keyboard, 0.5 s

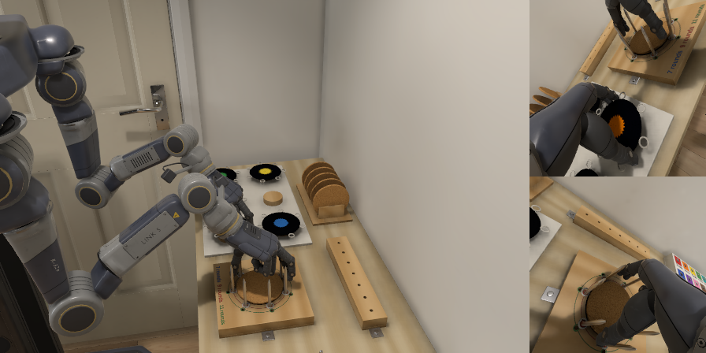R -24 643 699, 0 100 0, 100 0 -7, 96, tips 15 -12 123, 23 105 124, 6 107 125, -10 40 66, -21 39 59. L -113 653 882, 0 100 0, -91 0 42, 94, tips 15 7 124, 23 -101 125, 6 -104 126, -10 -41 59, -21 -41 54. Base. Camera 704, -1 50 86, 100 3 0

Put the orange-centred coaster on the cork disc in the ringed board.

R> d6 r81 s12 L> d7 r73 s18 x15 ring 0 -1 -1
